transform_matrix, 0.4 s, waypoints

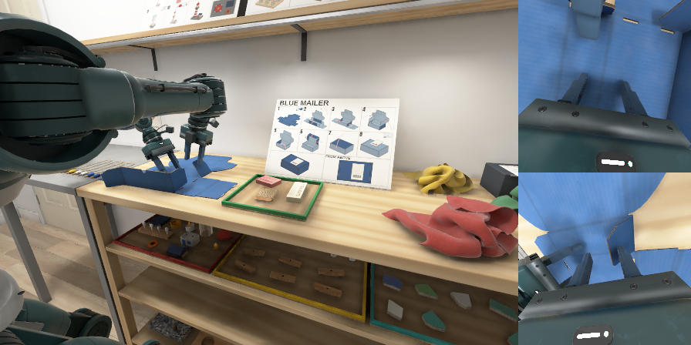R 585 6 64, -1 27 -96, 2 -96 -27, 46. L 552 88 18, 0 -51 -86, -100 0 0, 60. Base. Camera -132 -590 321, 86 39 -34, 40 -91 -3
right matrix: 1.000 0.022 -0.013 0.585 0.025 -0.962 0.272 0.006 -0.006 -0.272 -0.962 0.064; gripper: 0.046
left matrix: 0.000 -1.000 0.003 0.552 -0.863 -0.001 -0.506 0.088 0.506 -0.002 -0.863 0.018; gripper: 0.060
base: 0.000 0.000 0.000

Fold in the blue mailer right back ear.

right matrix: 1.000 0.019 -0.017 0.587 0.025 -0.908 0.418 0.023 -0.007 -0.418 -0.908 0.031; gripper: 0.036
left matrix: -0.001 -1.000 0.000 0.551 -0.869 0.001 -0.495 0.088 0.495 0.000 -0.869 0.004
